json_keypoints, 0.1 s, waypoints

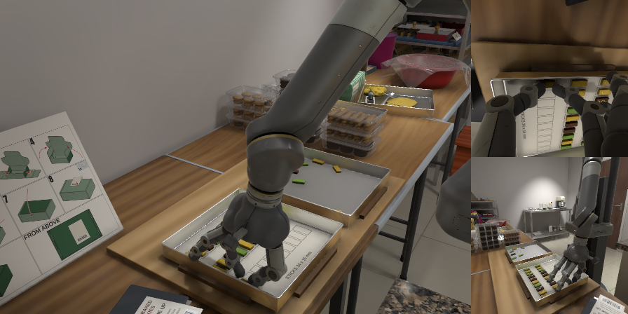R 391 399 49, 18 3 -98, 97 14 18, 10, tips 0 -19 175, 30 102 172, 0 15 177, -30 106 171. Camera -60 897 608, 63 -65 -43, -72 -69 -1
{"arm": {"points": [369.5, 395.5, 167.1, 376.2, 396.6, 46.3, 405.7, 401.0, 51.8], "thumb": [0.0, -18.9, 175.0], "index": [30.3, 102.1, 172.4], "middle": [0.0, 14.8, 176.6], "ring": [-30.3, 106.0, 170.8]}}

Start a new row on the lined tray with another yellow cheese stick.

{"arm": {"points": [367.7, 387.2, 187.0, 366.2, 386.9, 64.9, 410.8, 393.4, 72.9], "thumb": [0.0, -26.0, 175.9], "index": [30.3, 119.1, 161.4], "middle": [0.0, 23.2, 177.8], "ring": [-30.3, 122.0, 159.8]}}
